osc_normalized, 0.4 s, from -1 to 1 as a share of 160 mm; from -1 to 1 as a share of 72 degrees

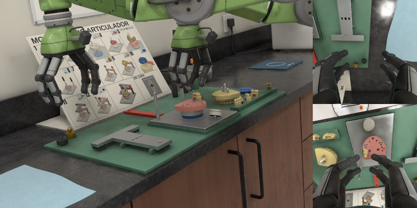R 475 119 102, 8 0 -100, 11 99 1, 26, tips 18 -19 147, 18 23 148, -18 19 147, -18 -18 146. L 569 422 144, 0 0 -100, -2 100 0, 80, tips 18 48 147, 18 -48 147, -18 -48 147, -18 48 146. Base. Camera -199 929 327, 68 -68 -25, -72 -68 -13

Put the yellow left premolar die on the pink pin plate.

[-0.069, -0.316, 0.041, 0.000, -0.009, 0.106, 0.65, 0.000, 0.000, 0.000, 0.000, -0.007, 0.000, 0.000, 0.000, 0.000, 0.000, 0.000, 0.000, 0.000, 0.000, 0.000, 0.000, 0.000, 0.000, -0.28, 0.000, 0.000, 0.000, 0.000, 0.000, 0.000, 0.000, 0.000, 0.000, 0.000, 0.000, 0.000, 0.000, 0.000, 0.000]
